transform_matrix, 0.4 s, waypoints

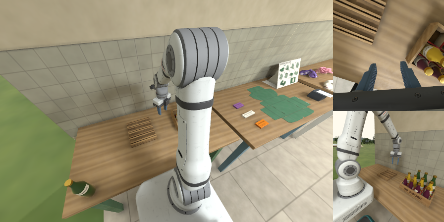R 489 -57 251, 0 -1 -100, 46 -89 1, 46. Base. Camera -1 119 769, 65 -27 -71, -39 -92 0
matrix: 0.890 0.455 0.005 0.489 0.455 -0.890 -0.008 -0.057 0.001 0.009 -1.000 0.251; gripper: 0.046
base: 0.000 0.000 0.000

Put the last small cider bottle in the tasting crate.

matrix: 0.947 0.320 0.000 0.430 0.320 -0.947 0.001 0.088 0.000 -0.001 -1.000 0.249
